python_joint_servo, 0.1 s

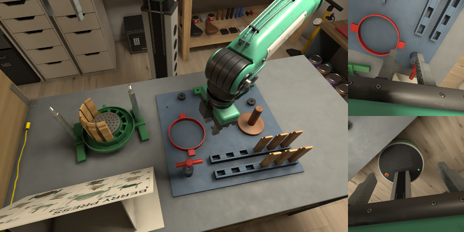R joints 93 42 -80 132 -81 97 -90, 402 -135 331, 0 0 -100, 0 -100 0, 110. L joints 98 61 -110 92 94 -77 -22, 605 432 197, -1 -1 -100, 78 63 -2, 34. Torso joints 761. Base. Camera 922 426 684, -53 -18 -83, -30 95 -2
right.servo_j([1.623, 0.731, -1.402, 2.296, -1.407, 1.697, -1.562])
right.gripper.move(0.110)
left.servo_j([1.706, 1.070, -1.922, 1.597, 1.645, -1.336, -0.385])
left.gripper.move(0.034)
torso.move(0.761)
base.move(0.000, 0.000, 0.000)

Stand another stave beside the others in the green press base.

right.servo_j([1.624, 0.731, -1.402, 2.296, -1.406, 1.697, -1.562])
left.servo_j([1.707, 1.160, -1.938, 1.554, 1.637, -1.331, -0.602])
